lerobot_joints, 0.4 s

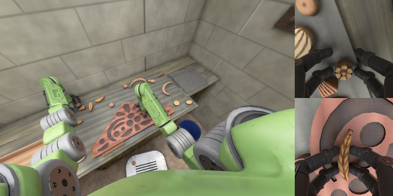R joints -21 -30 83 52 131 132 -41, 436 -62 49, 1 0 -100, -97 -22 -1, 12, tips 19 -13 147, 18 15 146, -18 15 146, -18 -15 146. L joints 26 45 16 32 143 114 -69, 612 462 32, 0 0 -100, 100 -8 0, 34, tips 18 24 147, 18 -25 146, -18 -25 146, -18 25 146. Torso joints 706. Base. Camera 103 -13 721, 55 -12 -83, -21 -98 0
{"right_j1.pos": -20.9, "right_j2.pos": -30.0, "right_j3.pos": 83.4, "right_j4.pos": 52.0, "right_j5.pos": 131.4, "right_j6.pos": 132.5, "right_j7.pos": -40.7, "right_grip.pos": 10, "right_thumb_x.pos": 18.7, "right_thumb_y.pos": -13.2, "right_thumb_z.pos": 146.6, "right_index_x.pos": 18.4, "right_index_y.pos": 15.1, "right_index_z.pos": 146.4, "right_middle_x.pos": -18.4, "right_middle_y.pos": 14.9, "right_middle_z.pos": 146.4, "right_ring_x.pos": -18.4, "right_ring_y.pos": -14.9, "right_ring_z.pos": 146.4, "left_j1.pos": 26.5, "left_j2.pos": 45.2, "left_j3.pos": 16.2, "left_j4.pos": 31.7, "left_j5.pos": 142.8, "left_j6.pos": 113.7, "left_j7.pos": -68.7, "left_grip.pos": 27, "left_thumb_x.pos": 18.4, "left_thumb_y.pos": 24.4, "left_thumb_z.pos": 146.6, "left_index_x.pos": 18.4, "left_index_y.pos": -25.3, "left_index_z.pos": 146.2, "left_middle_x.pos": -18.4, "left_middle_y.pos": -25.3, "left_middle_z.pos": 146.2, "left_ring_x.pos": -18.4, "left_ring_y.pos": 25.3, "left_ring_z.pos": 146.2, "t1.pos": 705.8, "forward.pos": 0.0, "left.pos": 0.0, "turn_left.pos": 0.0}

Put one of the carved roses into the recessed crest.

{"right_j1.pos": -20.9, "right_j2.pos": -30.0, "right_j3.pos": 83.2, "right_j4.pos": 52.0, "right_j5.pos": 131.5, "right_j6.pos": 132.3, "right_j7.pos": -40.6, "right_grip.pos": 17, "right_thumb_x.pos": 18.7, "right_thumb_y.pos": -20.5, "right_thumb_z.pos": 146.5, "right_index_x.pos": 18.4, "right_index_y.pos": 22.7, "right_index_z.pos": 146.2, "right_middle_x.pos": -18.4, "right_middle_y.pos": 22.3, "right_middle_z.pos": 146.2, "right_ring_x.pos": -18.4, "right_ring_y.pos": -21.3, "right_ring_z.pos": 146.4, "left_j1.pos": 26.4, "left_j2.pos": 45.2, "left_j3.pos": 16.1, "left_j4.pos": 31.7, "left_j5.pos": 142.9, "left_j6.pos": 113.5, "left_j7.pos": -68.5, "left_grip.pos": 12, "left_thumb_x.pos": 18.4, "left_thumb_y.pos": 14.7, "left_thumb_z.pos": 144.1, "left_index_x.pos": 18.4, "left_index_y.pos": -12.9, "left_index_z.pos": 143.2, "left_middle_x.pos": -18.4, "left_middle_y.pos": -12.7, "left_middle_z.pos": 143.3, "left_ring_x.pos": -18.4, "left_ring_y.pos": 12.7, "left_ring_z.pos": 143.3, "t1.pos": 705.7, "forward.pos": 0.0, "left.pos": 0.1, "turn_left.pos": 0.0}
